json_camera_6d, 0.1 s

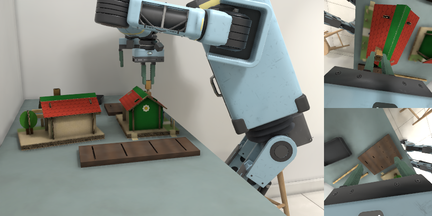R -138 -203 1533, 0 97 24, 99 3 -12, 89. L -52 -102 1241, -1 97 24, -96 6 -27, 20. Base. Camera 361, 1 -97 -24
{"right": {"position": [-0.138, -0.203, 1.533], "rotation": [0.126, -0.242, 0.962, 0.992, 0.030, -0.122], "gripper": 0.089}, "left": {"position": [-0.052, -0.102, 1.241], "rotation": [0.280, 0.238, -0.930, -0.960, 0.059, -0.274], "gripper": 0.020}, "base": [0.000, 0.000, 0.000]}

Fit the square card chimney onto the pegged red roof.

{"right": {"position": [-0.137, -0.203, 1.532], "rotation": [0.126, -0.242, 0.962, 0.992, 0.029, -0.122], "gripper": 0.089}, "left": {"position": [-0.052, -0.097, 1.243], "rotation": [0.280, 0.237, -0.930, -0.960, 0.058, -0.274], "gripper": 0.018}, "base": [0.000, 0.000, 0.000]}
